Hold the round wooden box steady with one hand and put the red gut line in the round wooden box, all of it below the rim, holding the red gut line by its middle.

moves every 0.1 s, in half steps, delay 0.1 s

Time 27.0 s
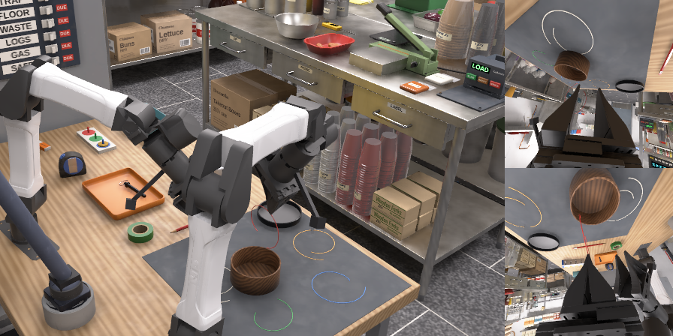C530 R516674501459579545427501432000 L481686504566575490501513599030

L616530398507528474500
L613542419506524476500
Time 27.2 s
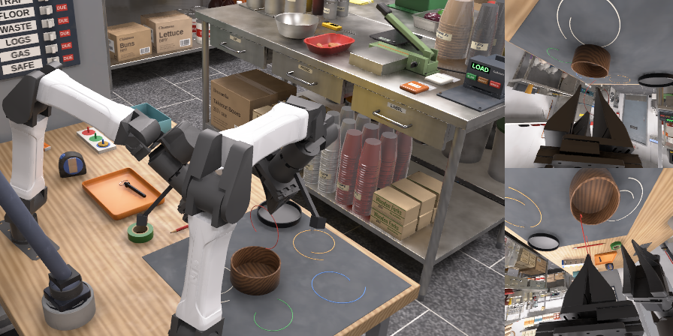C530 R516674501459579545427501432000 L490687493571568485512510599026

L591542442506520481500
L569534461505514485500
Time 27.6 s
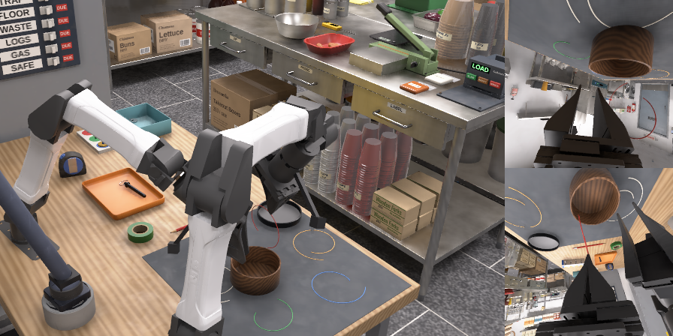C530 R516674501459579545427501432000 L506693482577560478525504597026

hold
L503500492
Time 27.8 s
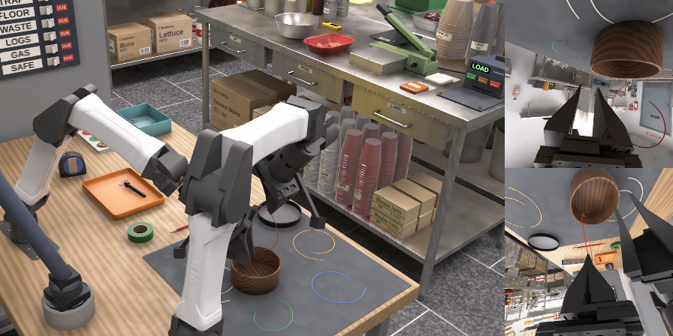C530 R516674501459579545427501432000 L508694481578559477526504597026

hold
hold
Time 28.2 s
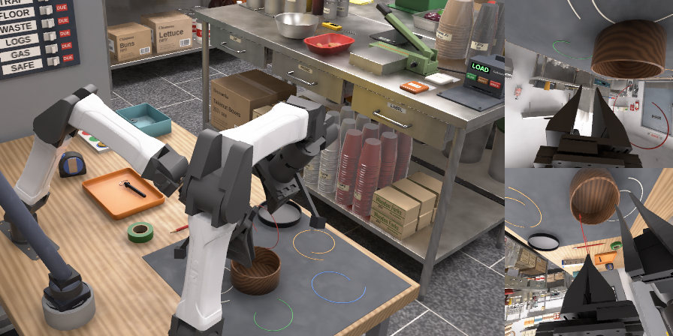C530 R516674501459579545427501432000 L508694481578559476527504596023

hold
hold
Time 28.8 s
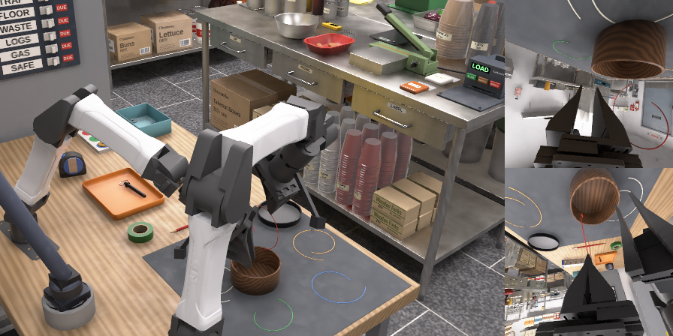C530 R516674501459579545427501432000 L508695481578559476526504596023

L503546497490504502500
L503552501
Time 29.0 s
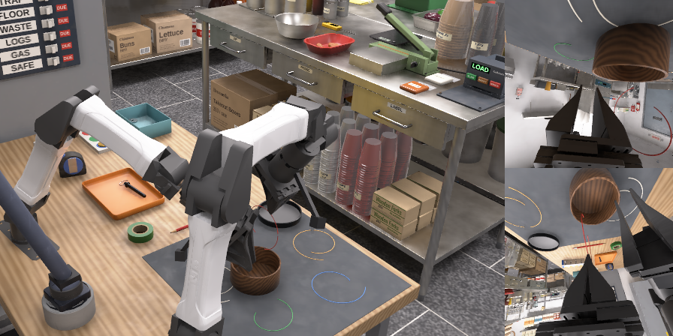C530 R516674501459579545427501432000 L509697481577559475527506596023

L501552504496500501500
L501546502
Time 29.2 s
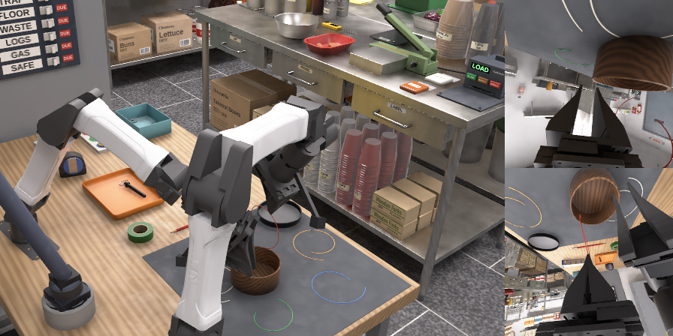C530 R516674501459579545427501432000 L509700481577558472528508596023

L501534502
hold
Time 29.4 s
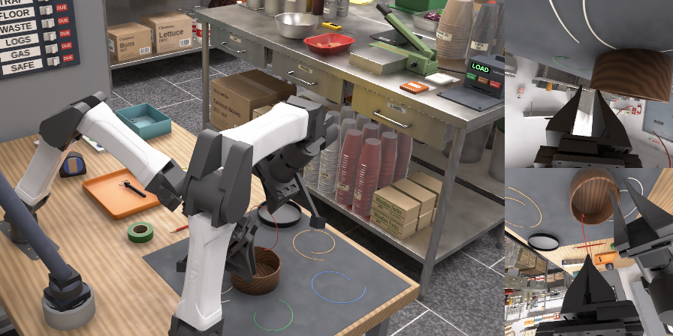C530 R516674501459579545427501432000 L509704480577558472528509596023

hold
hold
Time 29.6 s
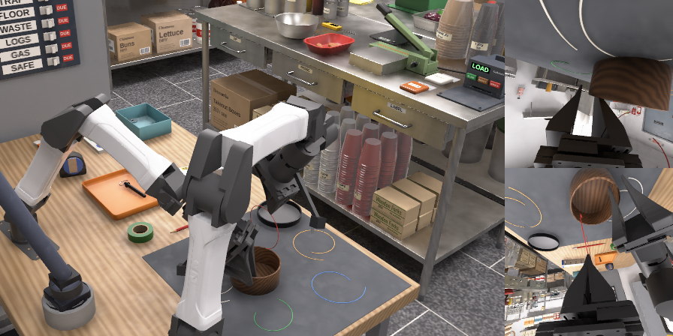C530 R516674501459579545427501432000 L509706481577558472528509596023

L499508503498500501477
hold
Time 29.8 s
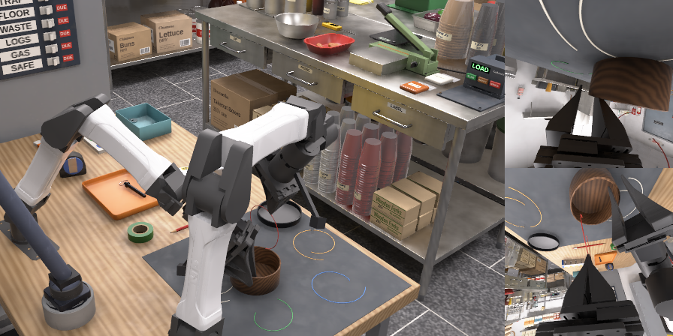C530 R516674501459579545427501432000 L509706481577558472528509596023

hold
hold
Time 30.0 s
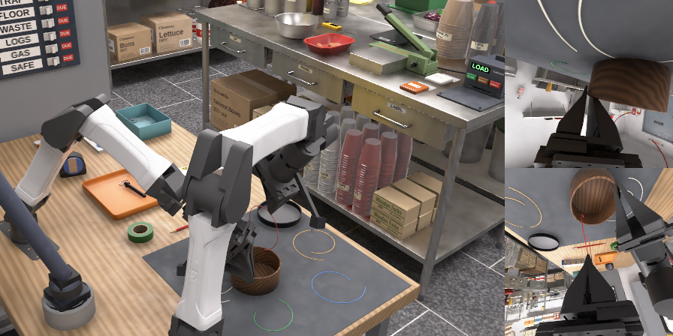C530 R516674501459579545427501432000 L509706481577558472528509595004

hold
hold
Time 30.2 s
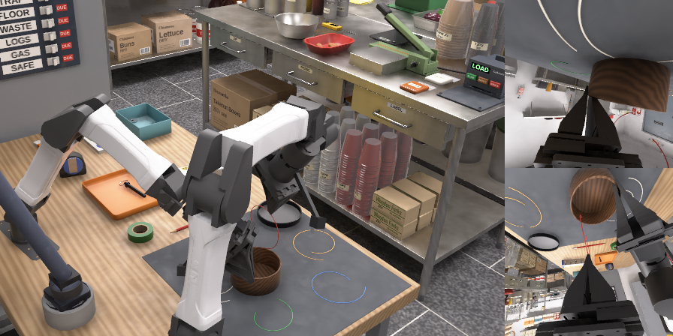C530 R516674501459579545427501432000 L509706481577558472528509595004

hold
R499498496
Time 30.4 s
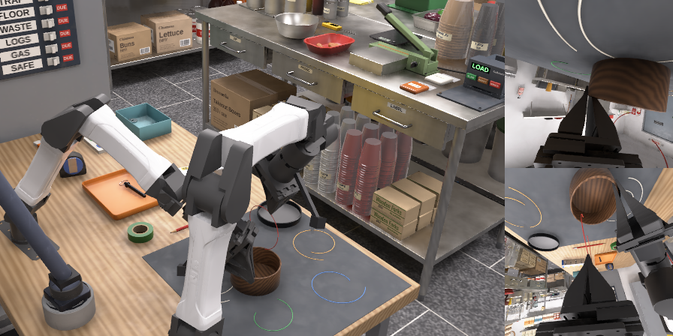C530 R516674501459579545427501432000 L509706481577558472528509595004

R496500491501500502500
R491504482
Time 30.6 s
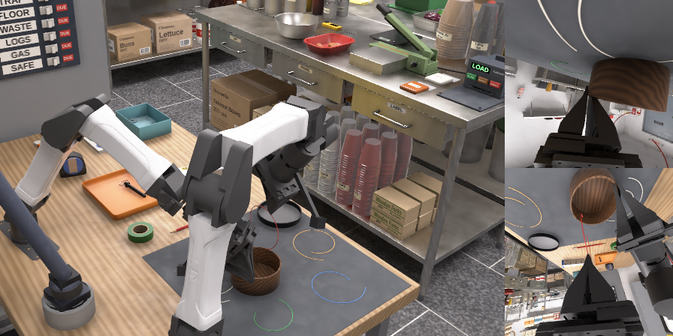C530 R516674501459579545427501432000 L509706481577558472528509595004

R486512469498500505500
R483522461496500506500
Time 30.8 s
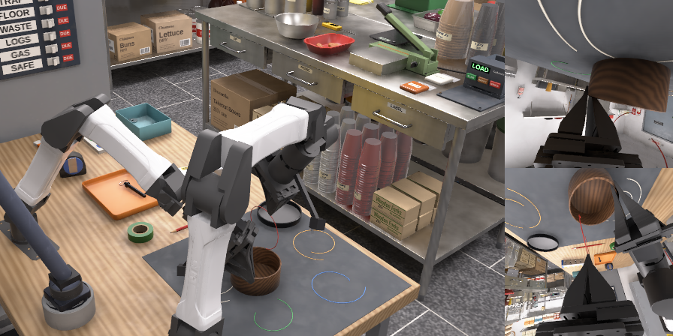C530 R516674500459579545427501432000 L509706481577558472528509595004

R486538469488502509500
R490554480479502512500
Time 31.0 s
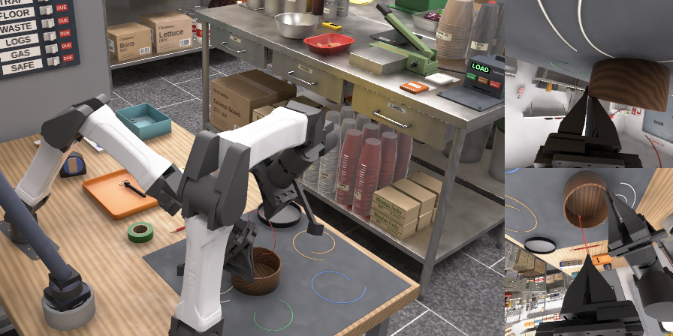C530 R514676496457579544427499432000 L509706481577558472528509595004

R496564491473500514500
R501570497471500513500
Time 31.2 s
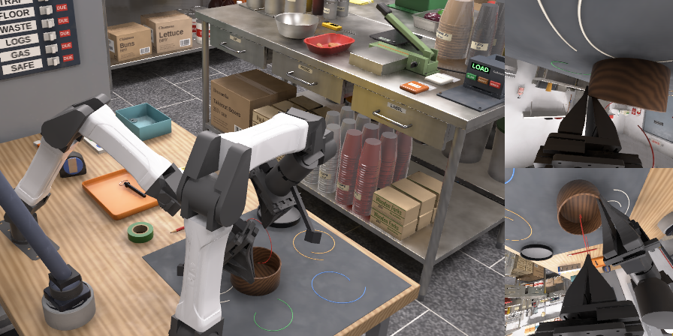C530 R513680495455579540427493432000 L509706481577558472528509595004

R503568503473500513500
R504560509478500509500
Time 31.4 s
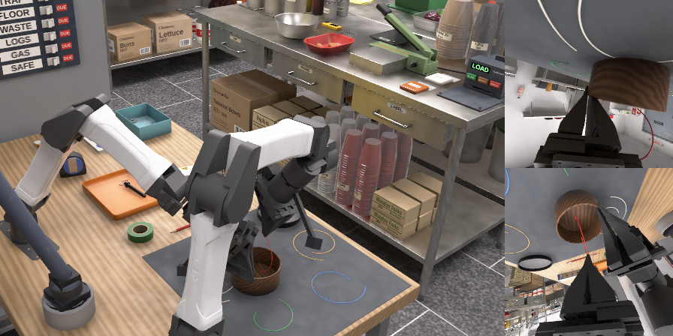C530 R513686494451580534427484433000 L509706481577558472528509595004

R509550518485500501500
R512542525492500495500
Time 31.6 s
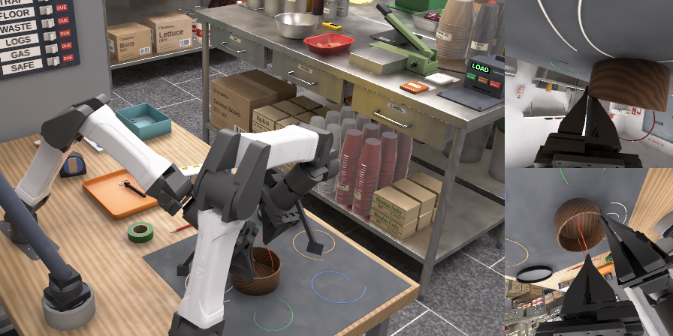C530 R513692495449581528428477435000 L509706481577558472528509595004

R513540527496498491500
R510542526499498487500
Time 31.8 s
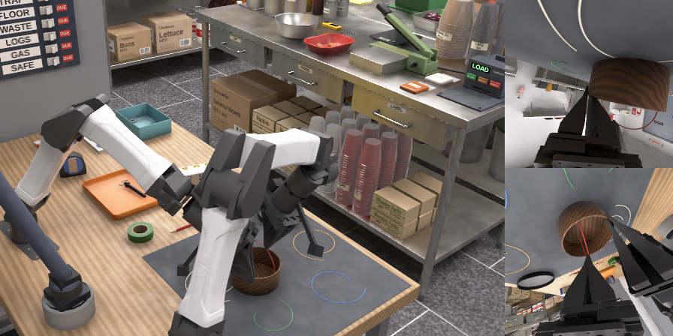C530 R514695497449582526428476435000 L509706481577558472528509595004

R503546520499498485500
R494552513499498485500
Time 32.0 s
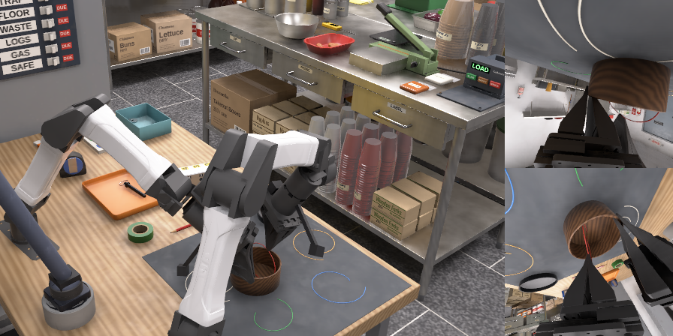C530 R515698499452584526427479435000 L509706481577558472528509595004

R490554508496496484500
R489552506498496484500
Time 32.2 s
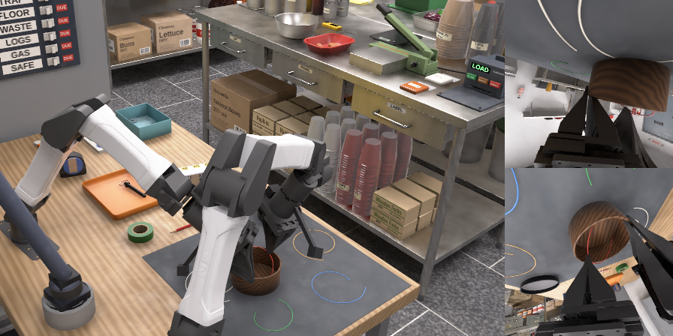C530 R515702501456586525427482434000 L509706481577558472528509595004

R491540505499498485500
R493528503500500489500
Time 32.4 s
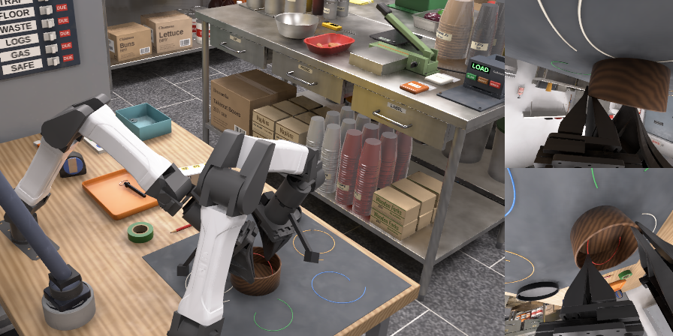C530 R514707501460588524427484434000 L509706481577558472528509595004

R494516502500500494500
hold
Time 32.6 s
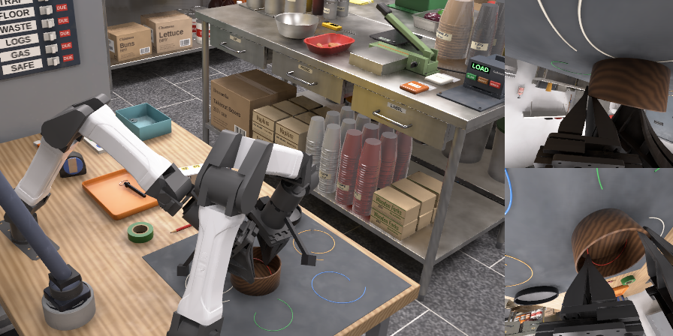C530 R514710502463590524426487434000 L509706481577558472528509595004

R497500499
hold
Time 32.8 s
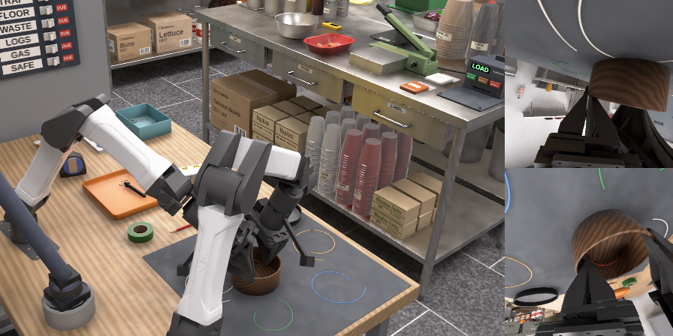C530 R514711502464590524426488433000 L509706481577558472528509595004

R497500497500500500510
R497500497500500500509
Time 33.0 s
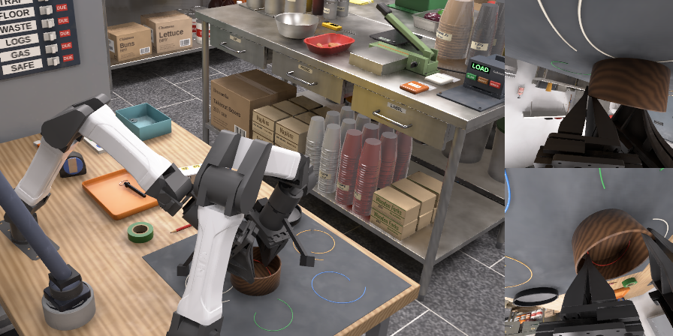C530 R514711502464590524426488433000 L509706481577558472528509595004

hold
hold
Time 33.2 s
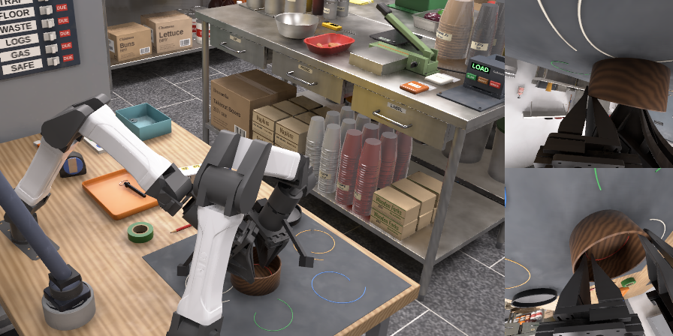C530 R513711501463590523427487433008 L509706481577558472528509595004

R503498501
R497492497500500506500
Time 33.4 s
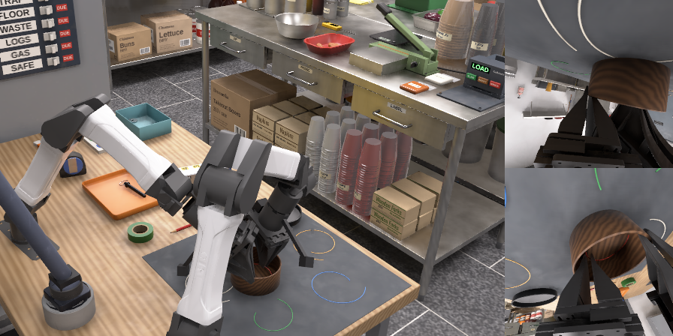C530 R513711501463590523426487434008 L509706481577558472528509595004

R491484493499502515500
R487464488499504526500
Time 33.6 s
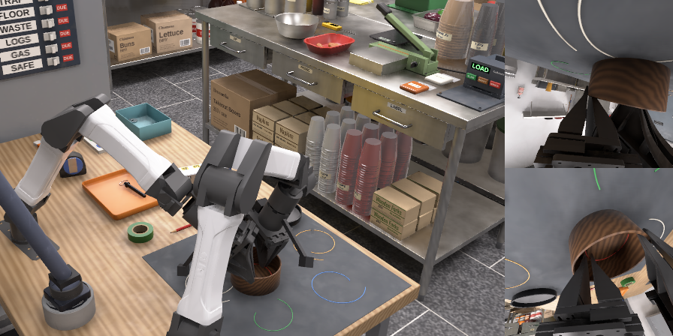C530 R513711501461589523427485434008 L509706481577558472528509595004

R491448486501504530505 L498506501
R499426487501504525500
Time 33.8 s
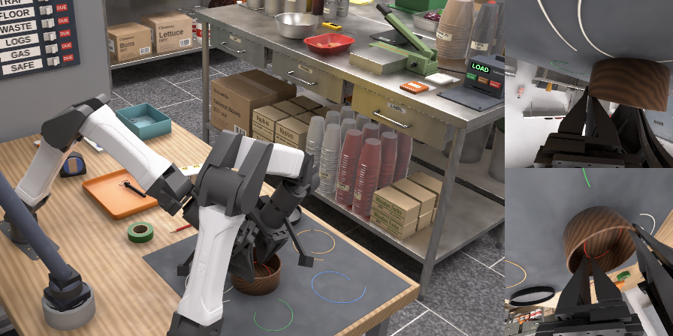C530 R512707500455586523427480434011 L509706481577558472528509595004

R515410490506502517523 L500506504501500502518
R544400492519502499500 L499506503
